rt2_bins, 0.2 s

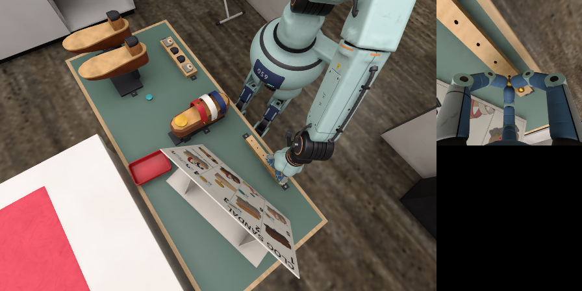R 401 272 39, 0 -1 -100, -11 99 -1, 7, tips 0 -11 132, 10 5 132, -11 6 132. Base. Camera 708 186 746, -31 -18 -94, -65 75 7

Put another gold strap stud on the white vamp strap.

0 129 115 143 113 139 138 255 128 128 128 128 128 128 128 128 128 128 128 128
